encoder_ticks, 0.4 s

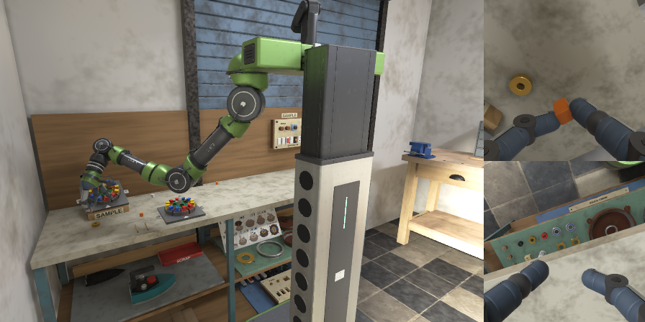R joints 43 -7 138 -35 -106 -137, 267 -477 99, 0 0 -100, 24 97 0, 66, tips 0 -21 146, 12 104 128, -12 21 147. L joints 49 37 77 -45 -103 -99, 420 735 108, 3 14 -99, -78 62 6, 52, tips 0 12 146, 12 -103 129, -12 -9 143. Torso joints 581. Base. Camera -701 689 519, 85 -48 -23, -50 -87 -1
2541,1973,3615,1646,846,492,66,0,-21,146,12,104,128,-12,21,147,2601,2465,2920,1533,876,920,52,0,12,146,12,-103,129,-12,-9,143,581,0,0,2048

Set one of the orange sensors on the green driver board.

2540,1973,3615,1647,846,492,66,0,-21,146,12,104,128,-12,21,147,2523,2258,3303,1610,904,621,37,0,7,145,12,-106,126,-12,-3,140,581,0,0,2048
